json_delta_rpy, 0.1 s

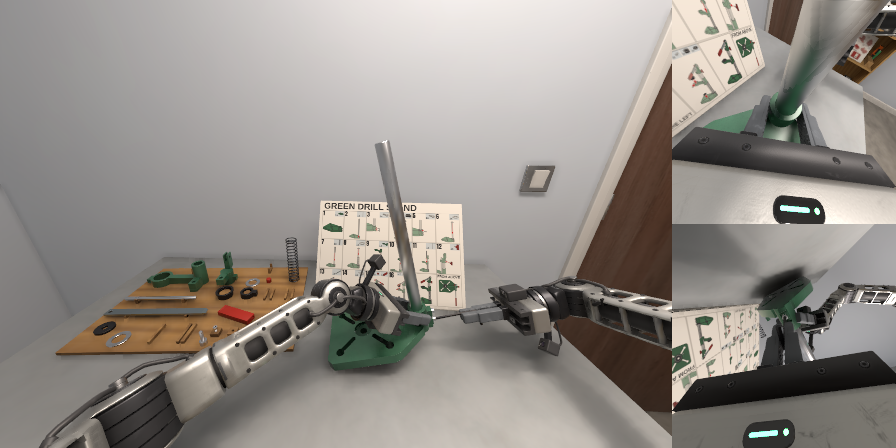R 486 -320 92, 14 95 -27, -95 21 23, 4. L 503 -215 94, 15 -91 -39, -97 -20 9, 38. Base. Head -5 21. Camera 133 -8 447, 93 -8 -36, -8 -100 0

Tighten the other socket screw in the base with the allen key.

{"right": {"position": {"x": -0.6, "y": 1.0, "z": -0.1}, "rotation": {"roll": 1.0, "pitch": 7.1, "yaw": -1.9}, "grip": 0.00}, "left": {"grip": 0.01}}
